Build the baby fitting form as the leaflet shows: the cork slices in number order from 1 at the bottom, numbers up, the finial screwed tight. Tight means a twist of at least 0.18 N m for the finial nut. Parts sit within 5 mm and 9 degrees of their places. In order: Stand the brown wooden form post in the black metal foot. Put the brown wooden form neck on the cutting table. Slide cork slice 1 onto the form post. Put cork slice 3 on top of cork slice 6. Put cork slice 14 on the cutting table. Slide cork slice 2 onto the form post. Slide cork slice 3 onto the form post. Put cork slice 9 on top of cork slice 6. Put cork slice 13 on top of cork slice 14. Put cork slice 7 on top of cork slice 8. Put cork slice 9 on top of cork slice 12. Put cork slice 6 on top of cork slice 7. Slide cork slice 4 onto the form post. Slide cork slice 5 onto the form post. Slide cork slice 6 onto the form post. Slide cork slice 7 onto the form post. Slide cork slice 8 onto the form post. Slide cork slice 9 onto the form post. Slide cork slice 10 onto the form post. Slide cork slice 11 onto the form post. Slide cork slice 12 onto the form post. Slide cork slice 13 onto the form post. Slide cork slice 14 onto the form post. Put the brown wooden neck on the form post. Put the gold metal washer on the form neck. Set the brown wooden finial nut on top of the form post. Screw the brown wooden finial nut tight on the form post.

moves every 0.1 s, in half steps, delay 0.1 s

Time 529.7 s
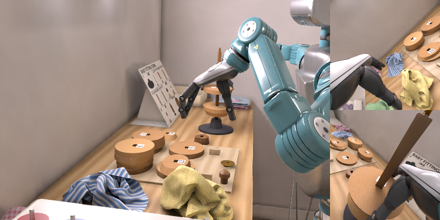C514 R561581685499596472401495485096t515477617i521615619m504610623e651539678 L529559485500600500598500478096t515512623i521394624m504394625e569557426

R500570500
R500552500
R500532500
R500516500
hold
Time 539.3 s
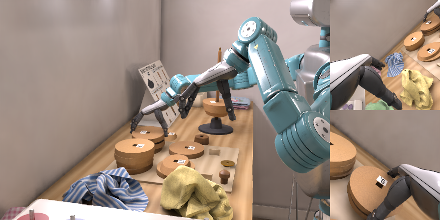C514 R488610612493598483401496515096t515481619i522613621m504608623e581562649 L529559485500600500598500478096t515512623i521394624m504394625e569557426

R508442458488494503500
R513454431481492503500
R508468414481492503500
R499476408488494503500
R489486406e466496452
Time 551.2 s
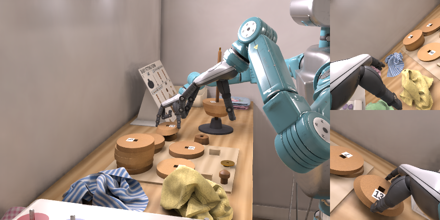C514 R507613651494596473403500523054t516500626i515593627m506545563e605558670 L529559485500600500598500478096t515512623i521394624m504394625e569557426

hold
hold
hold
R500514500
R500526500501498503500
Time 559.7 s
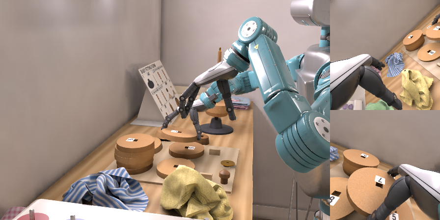C514 R518602580478594476411491545096t516479618i522614619m504613621e583566649 L529559485500600500598500478096t515512623i521394624m504394625e569557426

R486490389511508485500e431488375
R479492403511510485500e445482382
R479494425511508490500t499516505i498485505m501493502
R488496458507504494500
R498498486
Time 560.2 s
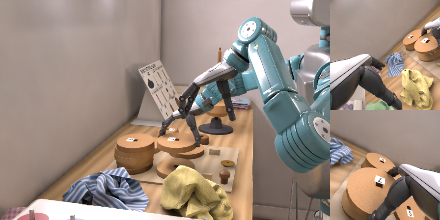C514 R514600556487598486414496552096t515479618i521614619m504612622e567564619 L529559485500600500598500478096t515512623i521394624m504394625e569557426

R500498500
hold
hold
hold
R499528502497500501500
R499556502497498503500
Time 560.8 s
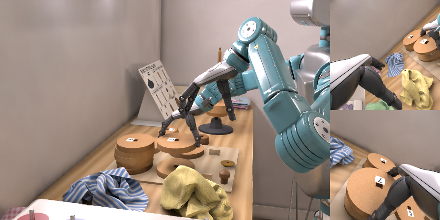C514 R514600555487598486415496552096t515478618i521614619m504612622e567563617 L529559485500600500598500478096t515512623i521394624m504394625e569557426

R499568502496498505500
R499566502496498505500
R499556502497498503500e512524508
R499542502e507514503
R500522500499500502500e504506502
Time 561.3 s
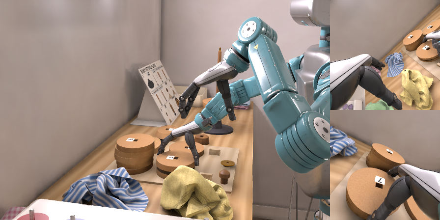C514 R514616555484597483414495550096t515478618i521614619m504612622e571572619 L529559485500600500598500478096t515512623i521394624m504394625e569557426

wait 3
Rt499510504i499493503m501497501
Rt499500500i500500501m500500501
Rt497499499i500501499m500501499
Rt500499499i500501499m500501499
Rt503498499i500501498m500502498
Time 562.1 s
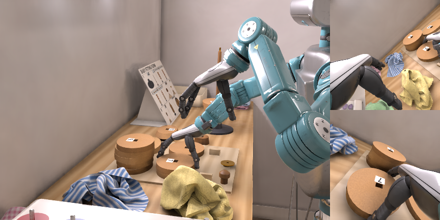C514 R514618555484597483414495551096t514477617i521616619m504614622e571572619 L529559485500600500598500478096t515512623i521394624m504394625e569557426

Rt503497498i500502498m500503498
Rt500493496i500506495m500508494
Rt499495496
Rt499498498i500504497
hold
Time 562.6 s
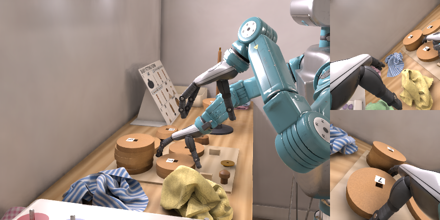C514 R514618555484597483414495551096t515470613i521621614m504621616e571572619 L529559485500600500598500478096t515512623i521394624m504394625e569557426

hold
R500498500
R500480500
R500452500
R499426502
R497408503
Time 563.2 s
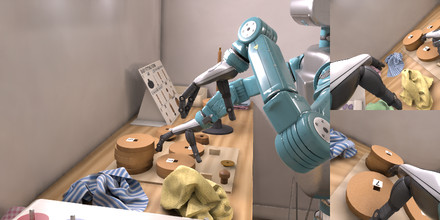C514 R514611555484597483414495551096t515471613i521622613m504622615e570571619 L529559485500600500598500478096t515512623i521394624m504394625e569557426

R483416514505496502500e485450509
R458444536514488508500e488452521
R432472549517482510500e495464526
R416488546514478504500e498474519
R405494532507476499500e496476505
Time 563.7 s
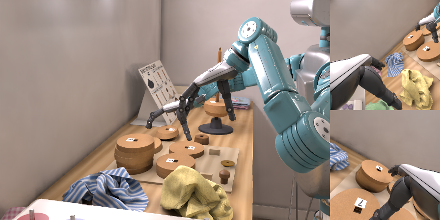C514 R503596563481598490410486541096t515471613i521622613m504622615e567560623 L529559485500600500598500478096t515512623i521394624m504394625e569557426

R400500519499474493500e491478485
R407504507494476489500
R424504499490480489500
R451504498492486492500
R477502498
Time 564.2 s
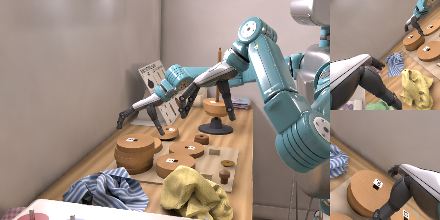C514 R481596566492598484403495522096t515471613i521622613m504622615e565554618 L529559485500600500598500478096t515512623i521394624m504394625e569557426

hold
R501500498497500501500
hold
hold
R500518500
